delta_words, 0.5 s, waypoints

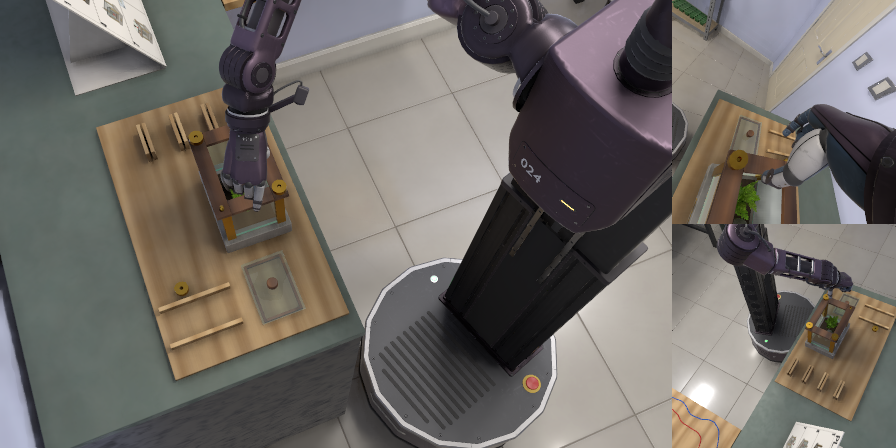R -99 988 516, -3 100 1, -3 1 -100, 36, tips 13 6 105, 13 73 106, 5 37 62, -8 34 55, -18 33 50. Base. Camera 2066, 2 91 42, 100 -2 0

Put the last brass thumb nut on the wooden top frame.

R left 132 down 29 near 94 tipaway 3 cw 36 tipleft 5 close 12t500508500i500491500m499500500r500499500l500499500 B500500500
